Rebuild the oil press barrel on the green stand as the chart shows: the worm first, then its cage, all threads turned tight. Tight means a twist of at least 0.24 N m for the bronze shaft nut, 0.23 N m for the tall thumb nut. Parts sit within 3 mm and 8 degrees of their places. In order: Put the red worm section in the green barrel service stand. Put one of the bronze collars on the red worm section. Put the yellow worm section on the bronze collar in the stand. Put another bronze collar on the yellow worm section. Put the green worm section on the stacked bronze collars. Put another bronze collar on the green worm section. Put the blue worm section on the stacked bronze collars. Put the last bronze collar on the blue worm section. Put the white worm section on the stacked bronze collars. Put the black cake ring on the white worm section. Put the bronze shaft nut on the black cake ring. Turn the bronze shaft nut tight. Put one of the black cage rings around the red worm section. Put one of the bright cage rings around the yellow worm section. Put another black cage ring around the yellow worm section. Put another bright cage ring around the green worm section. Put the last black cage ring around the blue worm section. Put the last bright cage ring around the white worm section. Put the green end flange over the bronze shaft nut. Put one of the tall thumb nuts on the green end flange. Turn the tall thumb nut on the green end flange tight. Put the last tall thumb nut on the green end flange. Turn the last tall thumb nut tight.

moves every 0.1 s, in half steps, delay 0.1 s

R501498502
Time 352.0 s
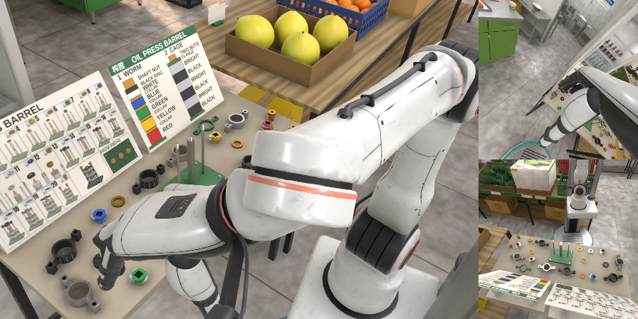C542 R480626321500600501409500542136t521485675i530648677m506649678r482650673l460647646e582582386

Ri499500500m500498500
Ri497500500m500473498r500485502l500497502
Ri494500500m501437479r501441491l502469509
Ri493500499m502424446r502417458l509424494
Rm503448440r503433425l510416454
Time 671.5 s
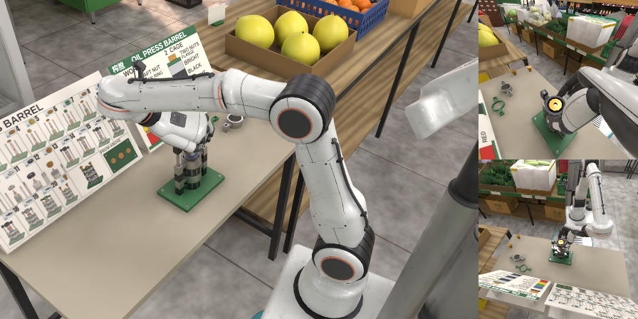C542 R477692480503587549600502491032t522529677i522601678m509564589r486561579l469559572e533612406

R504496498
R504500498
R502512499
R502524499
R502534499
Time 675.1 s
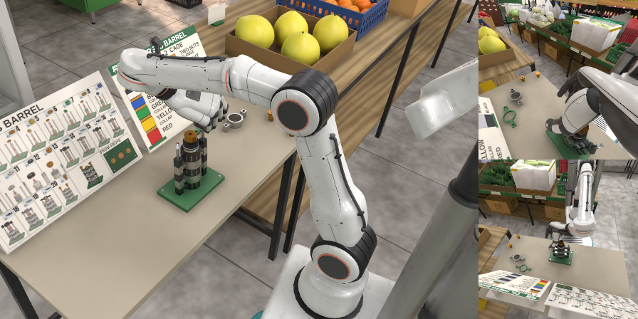C542 R487688505503587548600501491046t521520677i521612678m509562605r486557593l470555585e534614415

R538528601504500498500
R538528601
R539530599
R543530601
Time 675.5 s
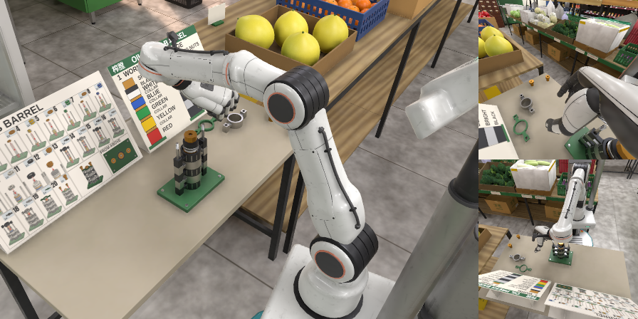C542 R495694526504587549600500490046t521520677i521612678m509562605r486557593l470555585e532619426

R540530600
R539534599
R537544593502500499500
R533562581
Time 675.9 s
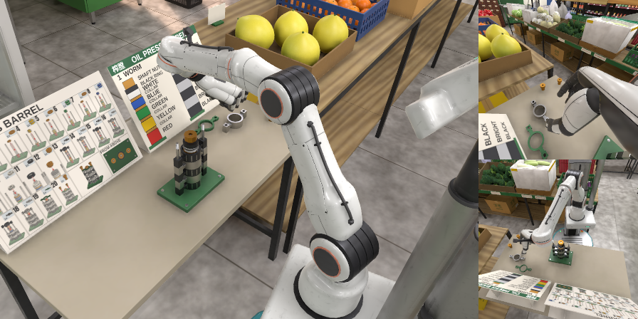C542 R504702548504587548600500490046t521520677i521612678m509562605r486557593l470555585e530627438

R526578565
R518582543
R510578522
R503562507
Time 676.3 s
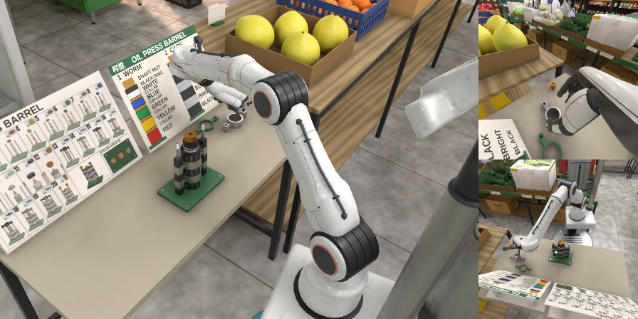C542 R509718560505587548600500490046t521520677i521612678m509562605r486557593l470555585e528635447

R502546499
R501524497
R501510497
R501502497
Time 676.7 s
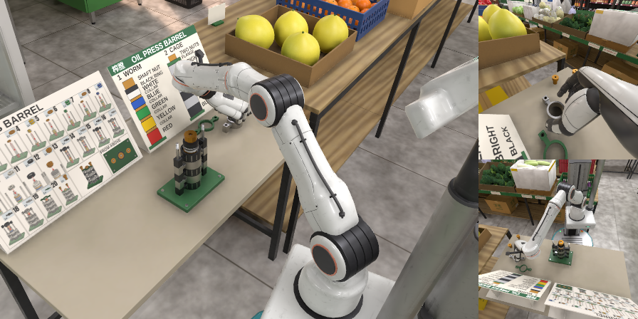C542 R509727561505587549600500490046t521520677i521612678m509562605r486557593l470555585e527637448

hold
hold
hold
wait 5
R505510497
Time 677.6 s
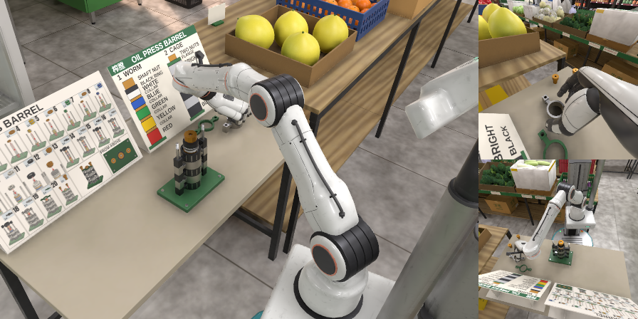C542 R509727561505587549600500490046t521520677i521612678m509562605r486557593l470555585e527637448

R509522496
R509528496502502499500
R505524497
R502522499
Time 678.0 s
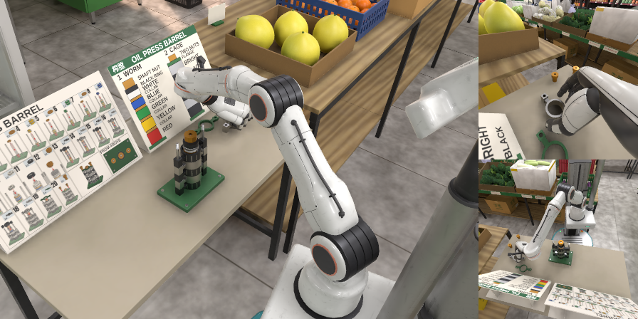C542 R510733561505587550599500490046t521520677i521612678m509562605r486557593l470555585e527638449

R502518499
hold
R501500497
hold
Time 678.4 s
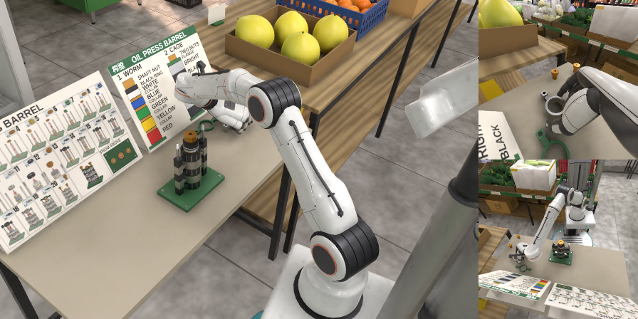C542 R511736561505587550599500489046t521520677i521612678m509562605r486557593l470555585e526639450

hold
Rt500503500i500497500
Rt500506500i500495500
Ri500495500
Rt500505500i500494500
Rt500504500i500494500
